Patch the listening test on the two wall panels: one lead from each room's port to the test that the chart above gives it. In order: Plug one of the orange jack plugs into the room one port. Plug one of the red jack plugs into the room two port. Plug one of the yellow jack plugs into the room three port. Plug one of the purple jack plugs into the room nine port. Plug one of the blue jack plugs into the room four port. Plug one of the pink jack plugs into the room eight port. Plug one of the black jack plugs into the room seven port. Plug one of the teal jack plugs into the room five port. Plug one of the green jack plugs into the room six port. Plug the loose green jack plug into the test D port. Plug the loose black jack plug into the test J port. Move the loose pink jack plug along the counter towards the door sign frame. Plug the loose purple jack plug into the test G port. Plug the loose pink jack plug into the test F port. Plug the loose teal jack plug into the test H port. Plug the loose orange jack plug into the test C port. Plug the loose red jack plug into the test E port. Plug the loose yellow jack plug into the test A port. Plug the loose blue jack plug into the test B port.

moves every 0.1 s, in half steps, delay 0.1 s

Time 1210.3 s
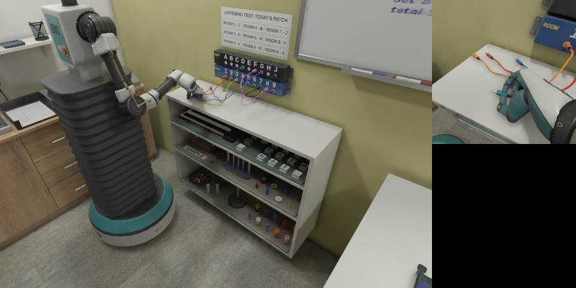C535 R459673607469590531562494579000t519535605i520556608m507544566r491540558l479540553e404637517

R517448480500522502500t501515492i503485490m500501498r499501499l500501499
R524446469499534504500t500511495i502489494m500501498r499501498l500501498
R529450464499542504500t501509496i502491495m500501498
R531456462499548504500t501510495i501490494r500502499l500501499
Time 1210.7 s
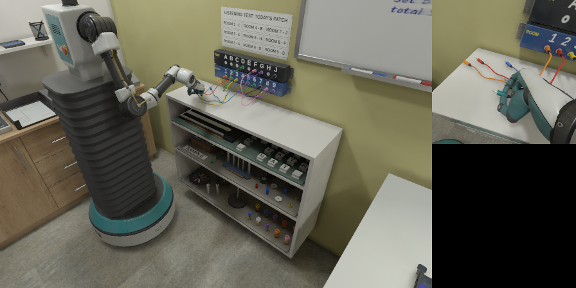C535 R463664603473590535573496568000t518535606i519556608m507545563r490541557l478541551e406634510

R533460462499550506500t502512494i501488493
R531464464499550506500t502514493i503486492m500500501
R533464464499552506500t502516491i503485490
R533466464497552506500t502518490i504483489
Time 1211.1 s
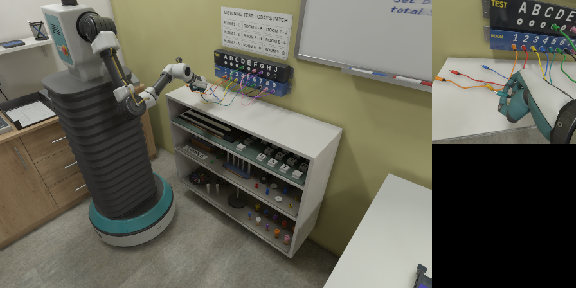C535 R471655595484589543593499537000t518535606i519555608m507545562r490543556l478542550e408631503

R533468464497550504500t502520488i504482487
R533468466499550504500
R535466464499550506500
R537468465497550506500
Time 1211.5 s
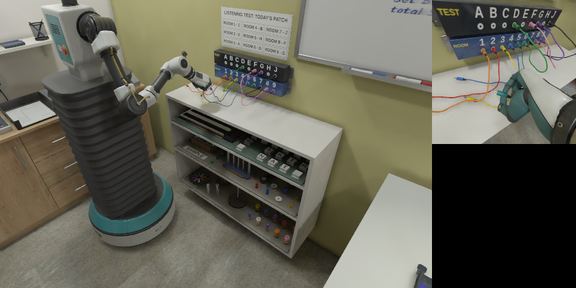C535 R479649587498589546600502500000t518535606i519555608m507545563r490543556l478542550e410629502

R539468465497550506500
R539466463499550506500
R546464460497550506500
R552462457497550506500t502518489i504483488
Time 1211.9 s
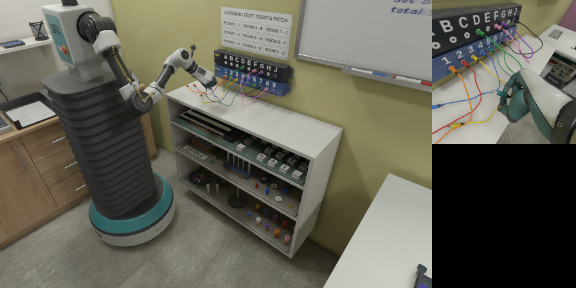C535 R489642579511589543593506463000t518535606i519555608m507545563r490543556l478542550e416628506

R566458448497550504500t502515492i503485491m500500499
R579454440497548504500t502514492i503486491
R589452440497538504500t501512493i502488492
R599454443499528504500t501509495i502491494
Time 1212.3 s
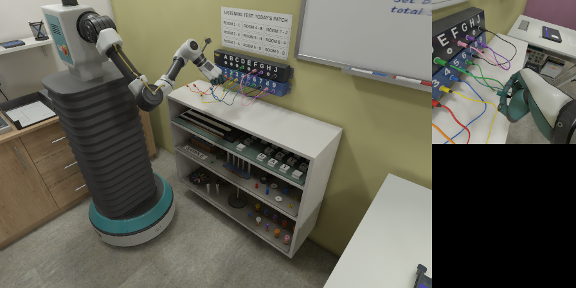C535 R503633567523591536573509432000t518535606i519555608m507545562r490543556l478542550e429621508

R608464452500516502500t501510495i501490494
R616472465498502500500t502513493i500488492
R619480488498488498500t502515492i501486491m500500501
R614488510501482496500t502516491i501485490
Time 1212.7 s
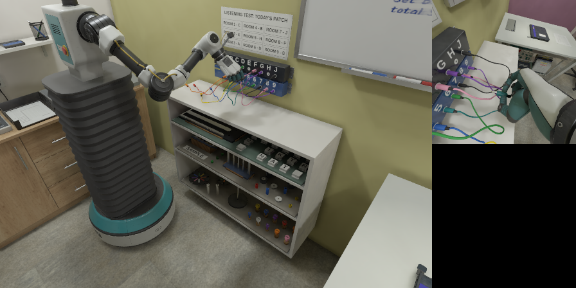C535 R527626556525591532563510423001t517535606i520555608m507545562r490543556l478542550e442610511

R597498530501480496500t503518489i503483488
R577504543499482496500t503520488i503482487
R553506542499486496500
R534506535499490496500
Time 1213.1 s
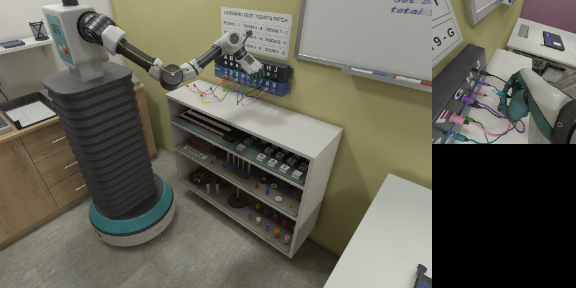C535 R549625560521591536572510431000t517535606i519555608m507545563r490543556l478542550e449608530

R517506523
R506504513t503518489i504483488
Rt502513493i503487492m500500499r500501499
Rt501509496i502491495
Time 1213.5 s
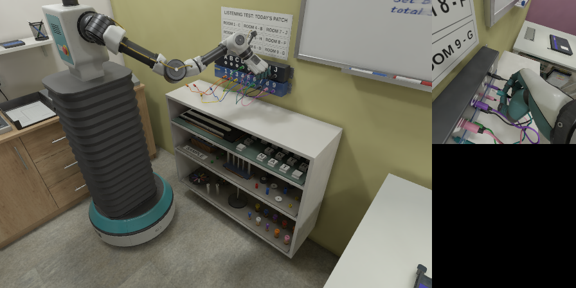C535 R554627565521591537575509434000t517535606i519555608m507545563r490543556l478542550e451606539

R496496501
Rt501509495
hold
hold
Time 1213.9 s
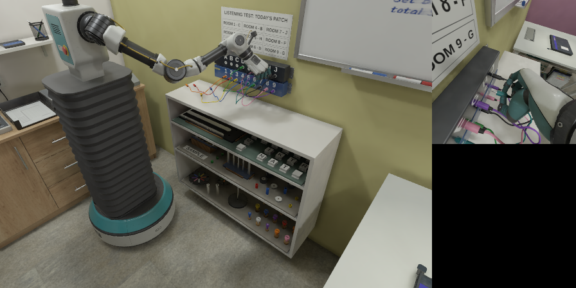C535 R554627565521591536575509434000t518535606i520555608m507545562r490544555l478542550e451606540

R494494499
hold
hold
hold
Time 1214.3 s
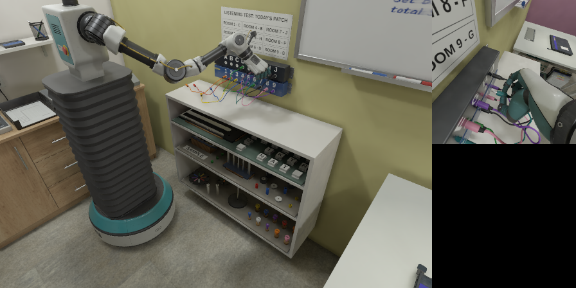C535 R554627565521591536575509435001t518535606i520555608m507545562r490544555l478542550e451606539

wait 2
R500496500498504502500
R502498502495506503500
R503500505493508505500
R503500505493510507500
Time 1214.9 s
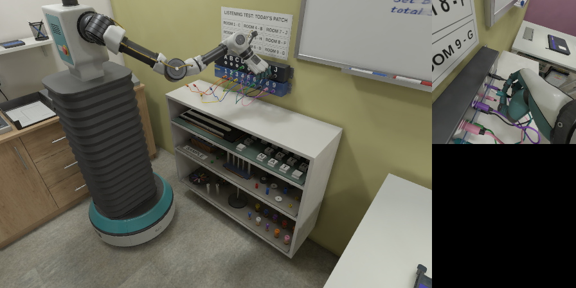C535 R555627565521591535573509433001t518535606i520555608m507545562r490544555l478542550e451605542

R501498504493508505500t502510494i501490494m500500501r500500501
R500496502495504503500
R498496500498502502500
R496496499498502500500
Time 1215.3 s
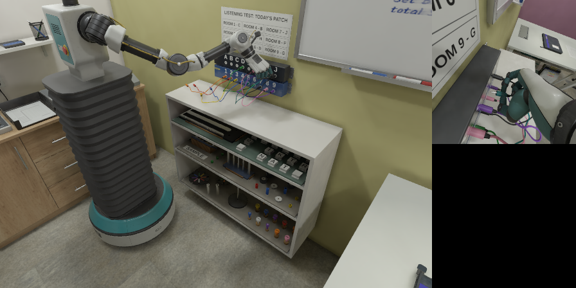C535 R556628566519594529569509428000t517535606i524555608m507545563r490544556l478542550e453601549

hold
hold
hold
Rt504511494
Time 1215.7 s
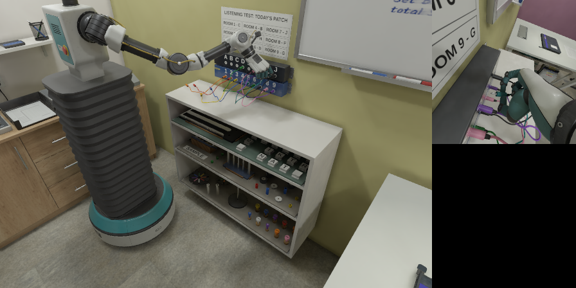C535 R556628566519594528569508428000t517535606i525554608m507545563r490544556l478542550e453601549

R504502499
R514512498502500500500
R514514500
R510510503t504513492i496491494
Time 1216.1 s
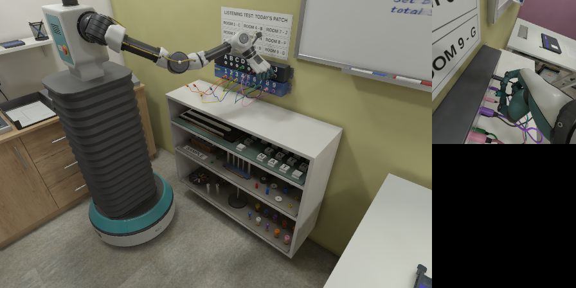C535 R557629566519594529569508428000t517534607i525553608m507545563r490544556l478542550e454599551

R511508506t505516491i497489493
R513508510t505518489i498487491
R509510505t505520487i500486489
R506512503t503520487i503483486
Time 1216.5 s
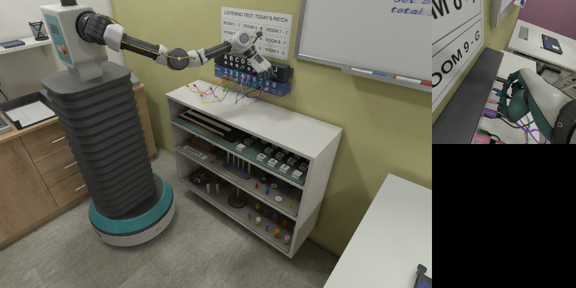C535 R559629567520594529569507428000t517534607i520554609m507545563r490544556l478542550e454597553

R506510501501500504500t504522486i505482484
hold
Ri504482485
hold
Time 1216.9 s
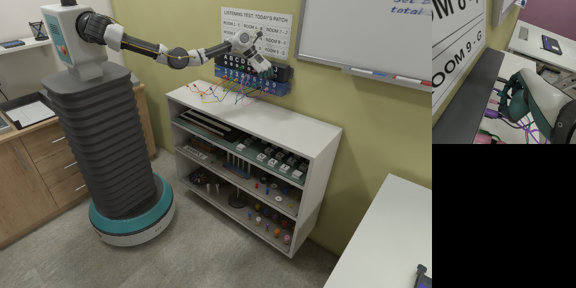C535 R559629567520594528569507428000t516535606i519554609m507545563r490544556l478542550e454597554

hold
R497506495504498503500
R487502490504496501500
R482500485506494499500
R478496485508492497500
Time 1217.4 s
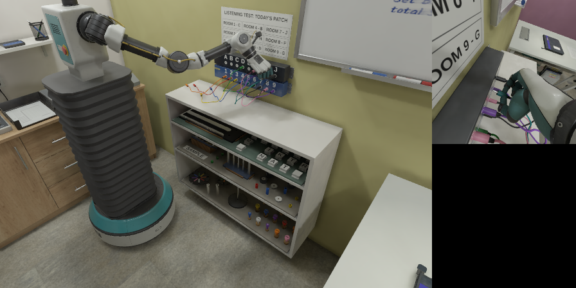C535 R558629567521593530570507429000t517535606i519554609m507545563r490544556l478542550e453600551

R477492489508492497500
R481490491506492497500t503519490i504483488m500500499r499500499
R486492496t502514493i502487492m500500498
R492494499502498498500t502511495i502490494m500500499
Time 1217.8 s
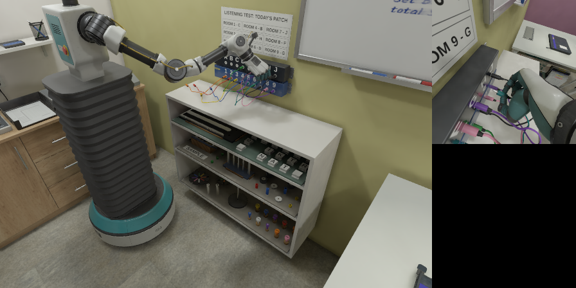C535 R555629564521591536574509434000t517535606i519554609m507545562r490544556l478542550e451606540

Ri502489493
Rm500500501
hold
hold
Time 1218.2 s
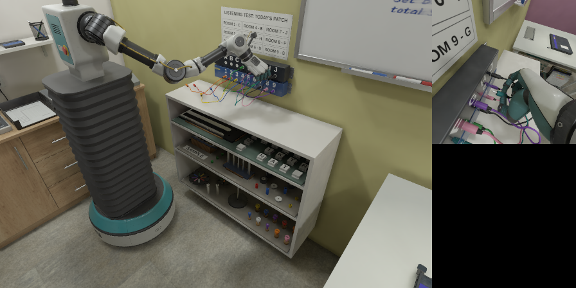C535 R554629564521591537575509434001t517534607i521554609m507545562r489543555l478542550e451606539

hold
hold
hold
R500496502495502503500
R501496504491504507500t502511495i500491494
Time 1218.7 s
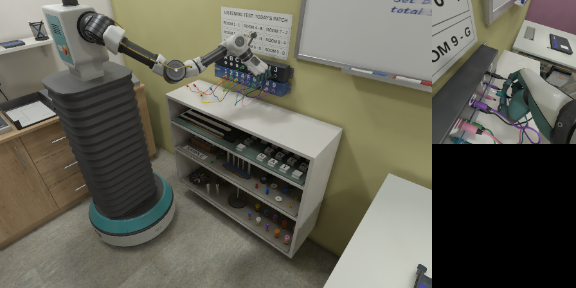C535 R554628564521591536574509434001t517534607i521554609m507545562r489543555l478542550e451606539

R503496506488508511500t502510496i500492495
R503498506486510512500t501509496i499493495
R503496506486510512500t502508496i499493496
R501496506486508510500i500493496
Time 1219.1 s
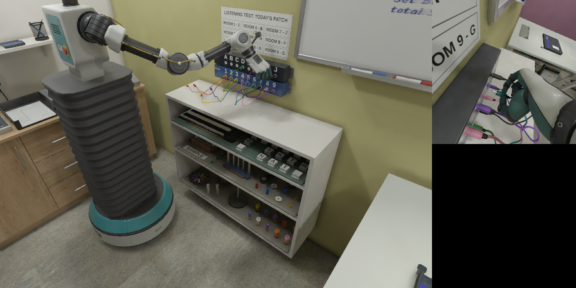C535 R556629565515595527570509429001t517534607i519555609m507545562r489543555l478542550e453601549

R499496504491506507500i501494496
R499496504493504505500t501507497
hold
R496494501498502500500i501494497
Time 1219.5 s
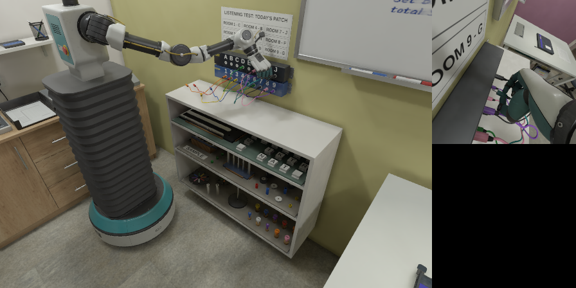C535 R556629566511597521566508425001t518534607i519555609m507545562r489543555l478542550e455593557

Rl500500501
R496496499500500500500m500500501r500500501
hold
Rt500506497
